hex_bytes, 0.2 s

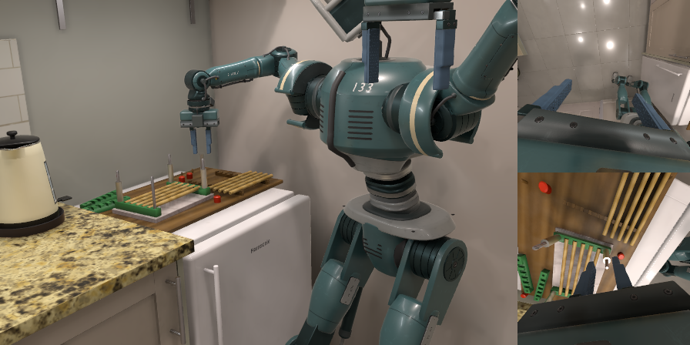R -187 372 1618, 0 100 0, 100 0 -7, 31. L 192 81 740, 0 100 0, -56 0 83, 110. Base. Camera 535, -1 27 96, 100 4 0

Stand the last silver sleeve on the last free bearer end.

A23795806800800800B8D800800800800800800000800800800
